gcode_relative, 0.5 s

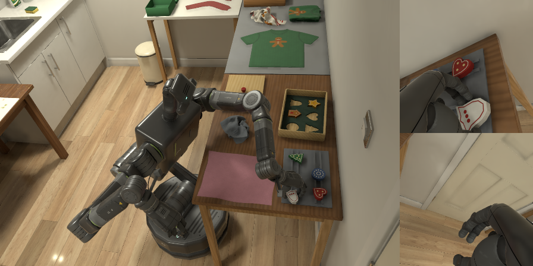R 388 -390 189, 0 0 -100, 100 8 0, 25, tips 15 26 125, 24 67 126, 6 67 125, -10 40 66, -21 39 59. L 653 25 32, 0 0 -100, -73 -69 0, 44, tips 15 -17 124, 24 -77 126, 6 -76 125, -10 -40 66, -21 -39 60. Base. Camera 889 -725 1232, -47 52 -72, 82 55 -14

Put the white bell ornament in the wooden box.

T2 G91 G1 X0.0 Y0.0 Z0.0 A0.0 B0.0 C0.0 S23.1
T2 M100 (thumb) 0.1 -3.4 0.0
T2 M100 (index) 0.0 5.6 0.0
T2 M100 (middle) 0.0 3.1 -0.2
T2 M100 (ring) 0.1 0.2 -0.9
